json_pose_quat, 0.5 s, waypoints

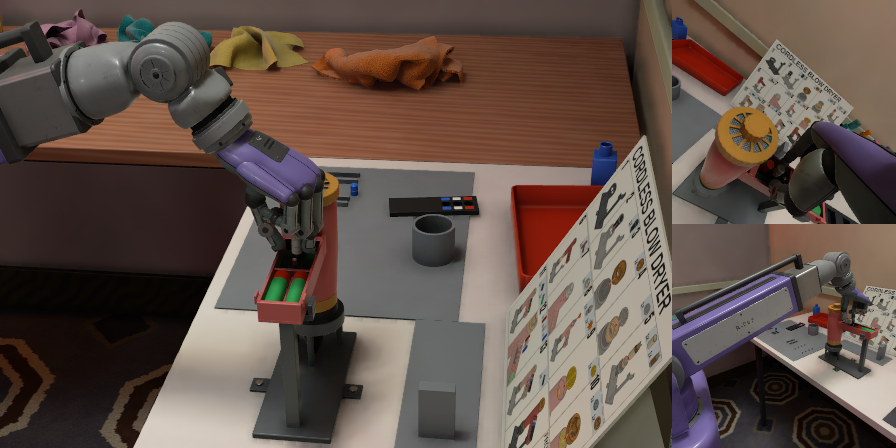R 670 87 196, 0 0 -100, 100 8 0, 3, tips 15 31 122, 16 65 123, 7 34 81, -8 31 75, -18 32 68. Base. Camera 1076 -865 795, -31 82 -49, 94 33 -4
{"arm": {"position": [0.670, 0.087, 0.196], "rotation": [0.002, 0.680, 0.734, 0.000], "gripper": 0.003, "thumb": [0.015, 0.031, 0.122], "index": [0.016, 0.065, 0.123], "middle": [0.007, 0.034, 0.081], "ring": [-0.008, 0.031, 0.075], "little": [-0.018, 0.032, 0.068]}, "base": [0.000, 0.000, 0.000]}

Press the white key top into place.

{"arm": {"position": [0.669, 0.087, 0.220], "gripper": 0.005, "index": [0.015, 0.065, 0.123], "middle": [0.007, 0.036, 0.086], "ring": [-0.008, 0.031, 0.078], "little": [-0.018, 0.033, 0.070]}}
